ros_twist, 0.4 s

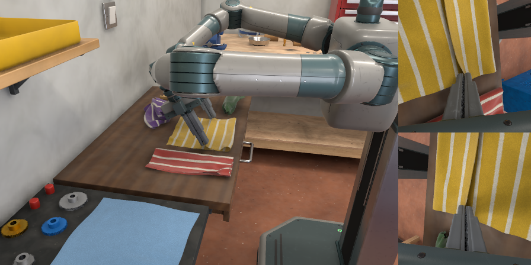R 511 -83 838, -50 0 -87, 87 1 -50, 2. L 500 130 838, -50 1 -87, -87 0 50, 2. Base. Camera 325 1048 1333, 18 -88 -45, -98 -21 1

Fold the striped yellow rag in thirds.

right_twist: {linear: {x: 0.017, y: 0.001, z: -0.006}, angular: {x: 0.00, y: 0.00, z: 0.00}}
right_gripper: {position: 0.017}
left_twist: {linear: {x: 0.017, y: 0.001, z: -0.006}, angular: {x: 0.00, y: 0.00, z: 0.00}}
left_gripper: {position: 0.007}
cmd_vel: {linear: {x: 0.000, y: 0.000}, angular: {z: 0.000}}
